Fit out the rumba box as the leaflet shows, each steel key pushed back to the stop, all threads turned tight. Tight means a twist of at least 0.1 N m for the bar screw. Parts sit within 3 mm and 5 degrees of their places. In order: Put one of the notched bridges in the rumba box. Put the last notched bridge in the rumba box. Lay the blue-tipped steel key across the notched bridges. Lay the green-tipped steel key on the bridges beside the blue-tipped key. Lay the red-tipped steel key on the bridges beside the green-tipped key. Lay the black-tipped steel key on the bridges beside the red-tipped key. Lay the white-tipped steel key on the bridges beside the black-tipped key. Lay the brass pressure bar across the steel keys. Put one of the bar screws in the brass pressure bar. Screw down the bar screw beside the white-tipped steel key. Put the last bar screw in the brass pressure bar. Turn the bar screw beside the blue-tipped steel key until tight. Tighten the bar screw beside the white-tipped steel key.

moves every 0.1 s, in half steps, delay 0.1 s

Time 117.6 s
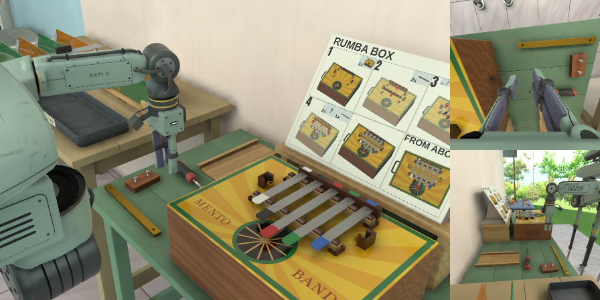C529 R465639480500600500437500578029e388577434

R462522518500436500500e482508489
R462524518500434500500e479530494
R461524516500436500500
R463526515500438500500
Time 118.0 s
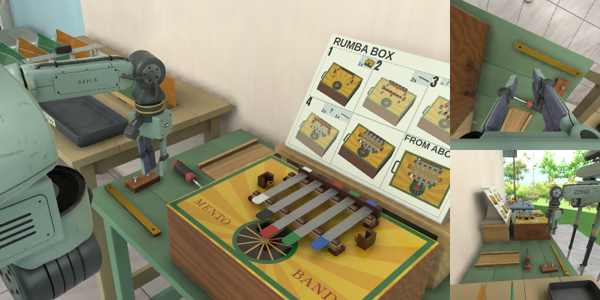C529 R457644484500600500409500540029e383579432

R463526517500436500500
R463528517500436500500e488500489
R465528515500436500500e491496490
R465530515500436500500e491498490
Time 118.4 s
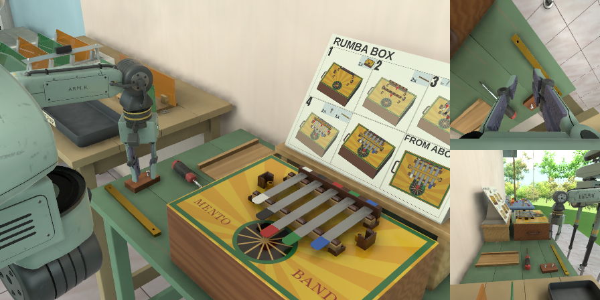C529 R449649487500600500400500494029e380581429

R465534515500438500500
R461542516500438500500
R463550515500444500500
R469558514500458500500e494520502
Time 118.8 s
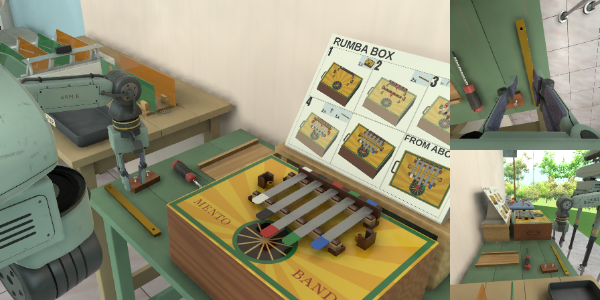C529 R441657491500600500413500450029e378583427

R478560511500474500500e497518503
R489552505500488500500e500520506
R498536501e499516504
Re499510502
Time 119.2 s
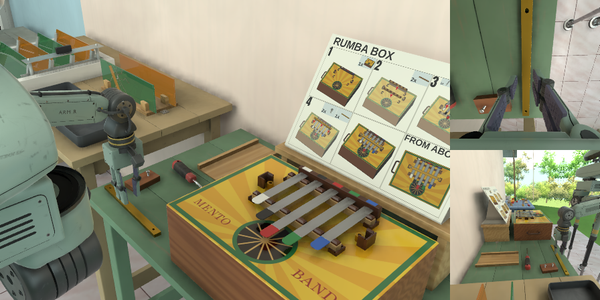C529 R437669492500600499423500436029e377587428

R500504500
R500500500
hold
hold
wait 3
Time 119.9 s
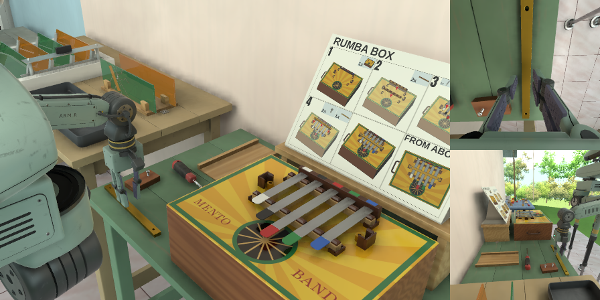C529 R437670492500600500423500436029e376588428

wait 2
R499514496501500502503
R498528494
R499534496
R498530501
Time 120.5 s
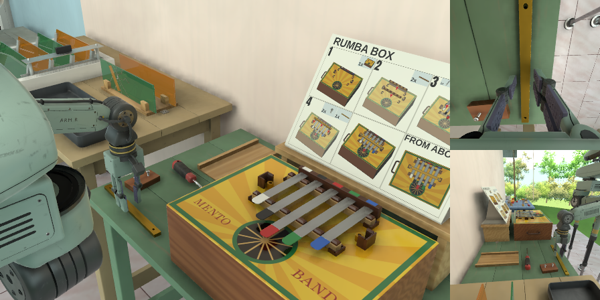C529 R437674492500600500423500437032e376590428

R500518500
hold
hold
hold
R500500500500500500468
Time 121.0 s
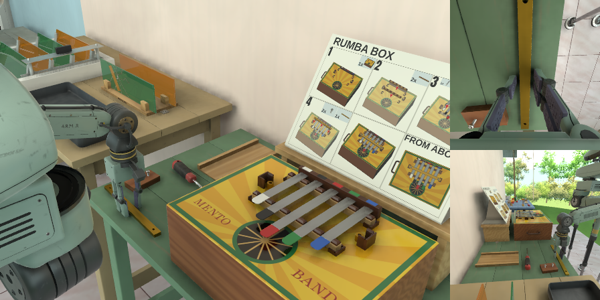C529 R437677491499600500423500437032e376592429

hold
hold
hold
hold
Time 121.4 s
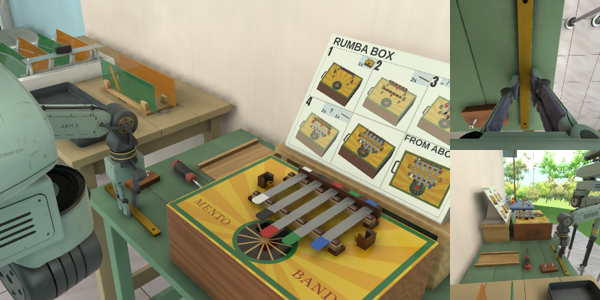C529 R437677491499600500423500436020e376592429

hold
hold
hold
R500490500
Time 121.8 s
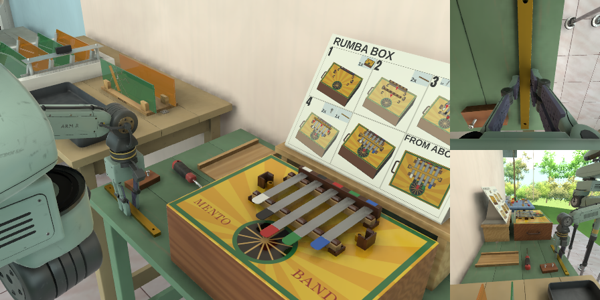C529 R437677491499600500423500436020e376592429

R500470500
R502444499e502468493
R504416499e500456487
R511398495e504446486
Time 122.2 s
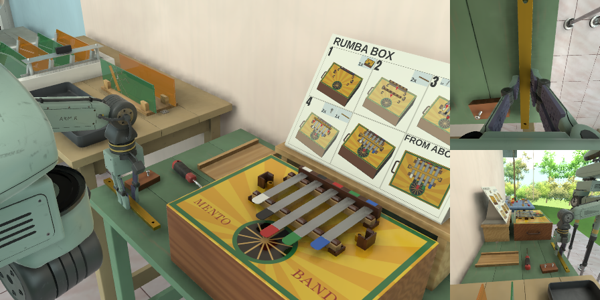C529 R437670491499600500423500436020e376589428

R520386490500498500500e509442487
R537386483e511460495
R551390476e513476502
R565400468e519490515
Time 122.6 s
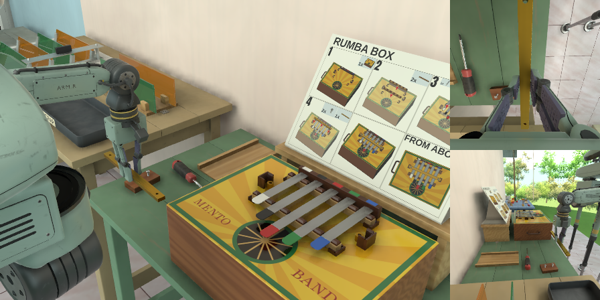C529 R443646489500600501423500436020e377579426

R578412462e528492525
R589428456e537480526
R598442452
R604456450500498500500e552494541
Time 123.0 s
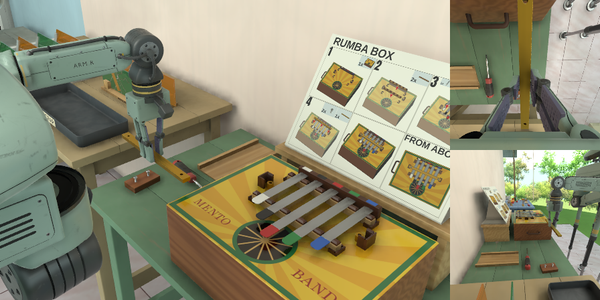C529 R460629480499600500424500436020e383576430

R608466449
R609474446
R607476447
R609476446499500498500e579494539
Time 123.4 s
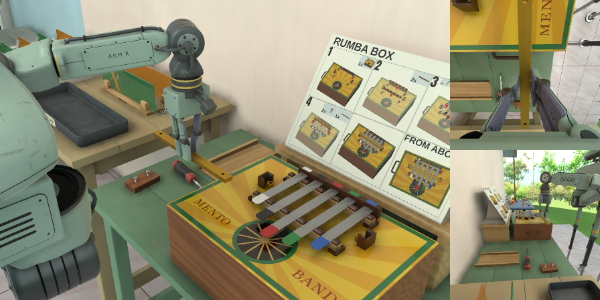C529 R483623469499600500424500435020e396573438

R609478446e587504540
R609482446e591496533
R609484446500498500500e596482521
R610486444e601480515
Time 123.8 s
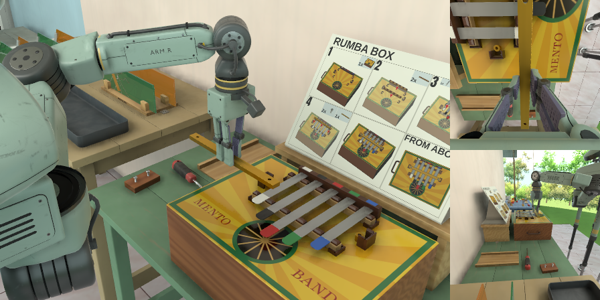C529 R506619458499600500425500434020e415572446

R609492446e604508521
R609498446e608520519
R607508447499500498500e607512507
R596518450e593504497
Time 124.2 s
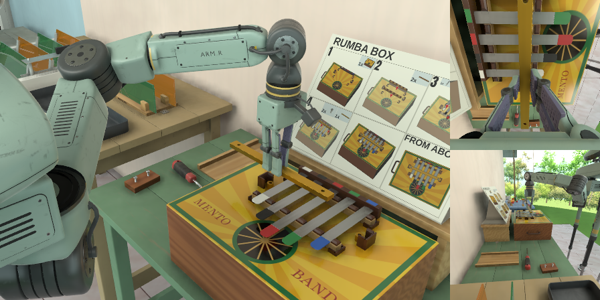C529 R530618446499600500425499434020e438571450

R574532461
R551542476
R524542491
R506528498
